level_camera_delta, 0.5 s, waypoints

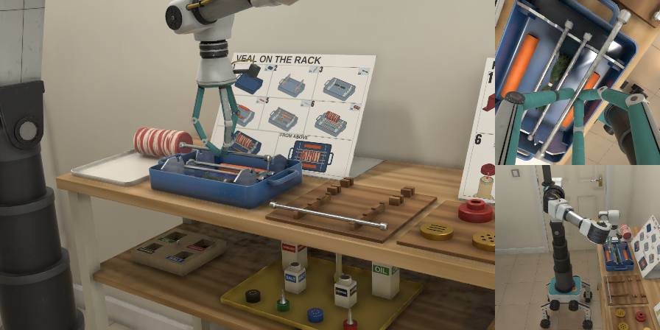R -78 351 1320, 0 100 0, -60 0 -80, 5, tips 0 -11 199, 6 5 198, -6 5 198. Base. Camera 1251, -2 28 96, 100 6 0

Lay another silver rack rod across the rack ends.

R473514523501500501495t500506498i497496499m502497499 B500500500
